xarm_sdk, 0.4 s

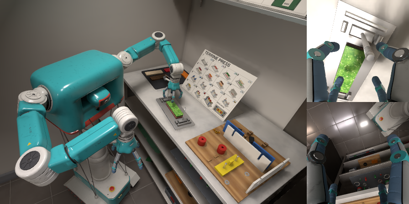R 454 -167 182, 0 0 -100, 0 100 0, 126, tips 0 -73 123, 72 0 123, 0 72 123, -72 0 123. L 335 439 84, 0 0 -100, -53 85 1, 88, tips 0 51 123, 51 0 123, 0 -51 123, -51 0 123. Base. Camera 763 -498 831, -41 67 -62, 82 56 6
right.set_servo_cartesian([453.8, -167.3, 181.9, -180.0, -0.1, -179.9])
right.set_gripper_position(850)
right.move_thumb(0.0, -72.6, 123.2)
right.move_index(72.4, 0.0, 123.3)
right.move_middle(0.0, 72.4, 123.3)
right.move_ring(-72.4, 0.0, 123.3)
left.set_servo_cartesian([335.0, 438.5, 83.6, 179.7, -0.1, -147.8])
left.set_gripper_position(595)
left.move_thumb(0.0, 51.0, 123.2)
left.move_index(50.6, 0.0, 123.0)
left.move_middle(0.0, -50.8, 123.2)
left.move_ring(-50.7, 0.0, 123.3)
base.move(0.0, 0.0, 0.0)

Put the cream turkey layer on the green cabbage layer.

right.set_servo_cartesian([453.6, -167.3, 182.1, -180.0, 0.0, -179.9])
right.move_thumb(0.0, -72.5, 123.2)
right.move_middle(0.0, 72.3, 123.3)
left.set_servo_cartesian([295.6, 472.8, 82.3, 179.7, 0.0, -130.5])
left.set_gripper_position(598)
left.move_thumb(0.0, 51.2, 123.2)
left.move_index(51.4, 0.0, 122.9)
left.move_middle(0.0, -51.1, 123.2)
left.move_ring(-51.4, 0.0, 123.2)
base.move(-0.2, 0.0, 0.0)
